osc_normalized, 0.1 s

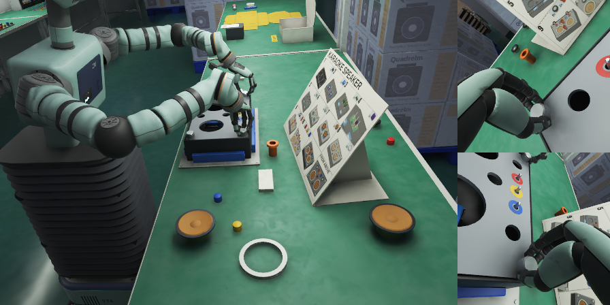R 614 -135 98, 0 -3 -100, 54 84 -2, 17, tips 13 24 104, 18 53 105, 3 54 105. L 618 141 98, -2 0 -100, -100 6 2, 17, tips 14 -25 104, 18 -54 105, 3 -55 105. Base. Camera 671 -1043 612, -10 83 -54, 99 5 -9

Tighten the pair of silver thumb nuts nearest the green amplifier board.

[0.000, 0.002, -0.001, 0.007, 0.003, -0.337, 0.94, 0.000, 0.000, 0.000, 0.000, 0.000, 0.000, 0.000, 0.000, 0.000, -0.003, 0.003, -0.001, -0.001, 0.001, -0.353, 0.94, 0.000, 0.000, 0.000, 0.000, 0.000, 0.000, 0.000, 0.000, 0.000, 0.000, 0.000, 0.000]
